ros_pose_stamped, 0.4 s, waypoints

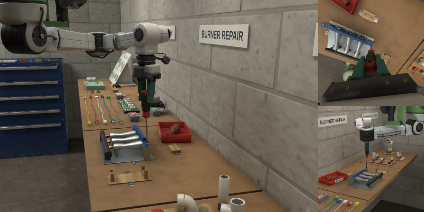R 721 -15 236, 0 0 -100, 54 -84 0, 31. Base. Camera 476 -1125 481, 25 94 -23, 97 -25 1
pose: {position: {x: 0.7205, y: -0.0152, z: 0.2360}, orientation: {x: 0.959, y: 0.284, z: 0.000, w: 0.000}}
gripper: {position: 0.0309}
base: {forward: 0.0000, left: 0.0000, turn_left: 0.000}

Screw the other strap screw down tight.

pose: {position: {x: 0.7211, y: -0.0140, z: 0.2326}, orientation: {x: 0.990, y: -0.141, z: -0.004, w: -0.002}}
gripper: {position: 0.0004}
base: {forward: -0.0001, left: 0.0000, turn_left: 0.000}
